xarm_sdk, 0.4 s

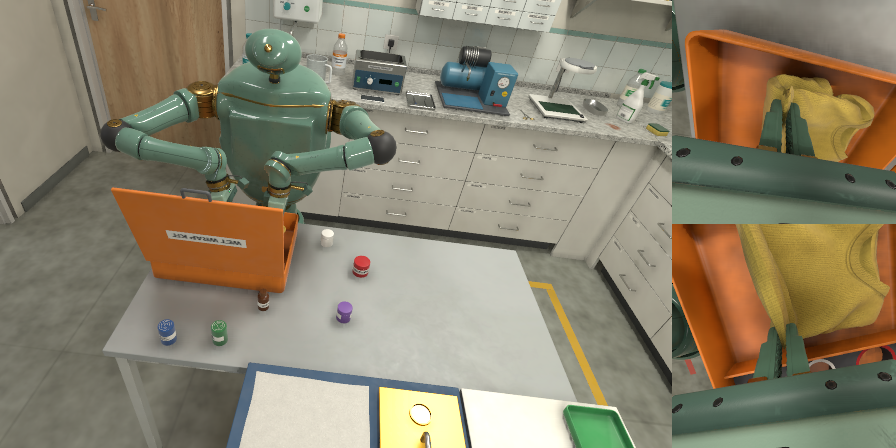R 408 -69 103, 6 29 -95, 100 -2 6, 7. L 402 70 101, 4 -1 -100, 100 0 4, 6. Base. Camera 1436 226 941, -79 2 -62, -6 99 11
right.set_servo_cartesian([407.6, -69.5, 103.4, 176.4, -17.1, 90.1])
right.set_gripper_position(55)
left.set_servo_cartesian([401.8, 70.0, 101.5, 177.5, 0.4, 89.9])
left.set_gripper_position(50)
base.move(0.0, 0.0, 0.0)

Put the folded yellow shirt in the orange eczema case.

right.set_servo_cartesian([400.4, -69.5, 95.0, 177.0, -17.1, 90.4])
right.set_gripper_position(33)
left.set_servo_cartesian([394.7, 69.8, 94.2, 177.7, 0.4, 89.9])
left.set_gripper_position(32)
